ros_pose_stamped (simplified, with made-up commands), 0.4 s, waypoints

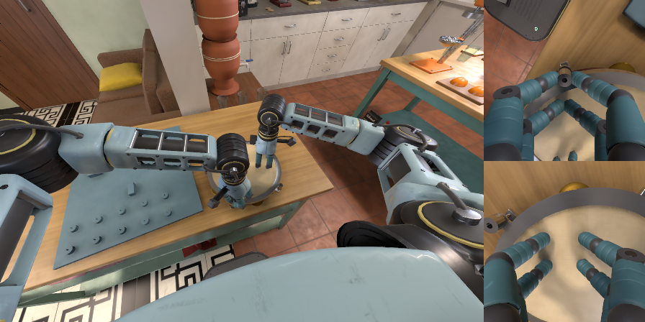R 433 -204 58, 0 0 -100, -92 40 0, 30, tips 19 -23 131, 19 23 131, -19 23 131, -19 -23 131. L 320 -66 65, 0 0 -100, 82 57 -1, 10, tips 19 13 130, 19 -13 130, -19 -6 129, -19 6 128. Base. Head -18 54. Camera 122 -23 548, 55 -17 -81, -30 -95 0
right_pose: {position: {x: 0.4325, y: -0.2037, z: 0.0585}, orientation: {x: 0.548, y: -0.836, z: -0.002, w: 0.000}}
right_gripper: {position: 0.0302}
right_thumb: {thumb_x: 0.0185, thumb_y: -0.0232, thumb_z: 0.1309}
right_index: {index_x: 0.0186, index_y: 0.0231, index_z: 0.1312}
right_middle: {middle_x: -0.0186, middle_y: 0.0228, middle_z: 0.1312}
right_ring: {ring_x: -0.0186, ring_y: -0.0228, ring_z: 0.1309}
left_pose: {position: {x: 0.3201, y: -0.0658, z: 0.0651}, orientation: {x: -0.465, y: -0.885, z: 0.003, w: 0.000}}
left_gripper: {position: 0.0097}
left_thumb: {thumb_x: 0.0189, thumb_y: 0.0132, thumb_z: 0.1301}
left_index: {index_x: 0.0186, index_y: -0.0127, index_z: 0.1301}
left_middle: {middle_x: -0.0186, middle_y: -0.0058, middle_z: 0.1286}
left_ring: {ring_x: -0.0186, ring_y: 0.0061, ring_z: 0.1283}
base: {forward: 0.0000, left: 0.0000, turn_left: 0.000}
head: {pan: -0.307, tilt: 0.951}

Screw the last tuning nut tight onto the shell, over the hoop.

right_pose: {position: {x: 0.4325, y: -0.2043, z: 0.0538}, orientation: {x: 0.548, y: -0.836, z: -0.001, w: 0.000}}
right_gripper: {position: 0.0300}
right_thumb: {thumb_x: 0.0185, thumb_y: -0.0229, thumb_z: 0.1314}
right_index: {index_x: 0.0186, index_y: 0.0238, index_z: 0.1319}
right_middle: {middle_x: -0.0186, middle_y: 0.0265, middle_z: 0.1321}
right_ring: {ring_x: -0.0186, ring_y: -0.0233, ring_z: 0.1316}
left_pose: {position: {x: 0.3022, y: -0.0673, z: 0.0647}, orientation: {x: -0.842, y: -0.539, z: 0.003, w: 0.000}}
left_gripper: {position: 0.0000}
left_thumb: {thumb_x: 0.0189, thumb_y: 0.0040, thumb_z: 0.1266}
left_index: {index_x: 0.0156, index_y: 0.0039, index_z: 0.1230}
left_middle: {middle_x: -0.0186, middle_y: 0.0036, middle_z: 0.1241}
left_ring: {ring_x: -0.0186, ring_y: -0.0034, ring_z: 0.1239}
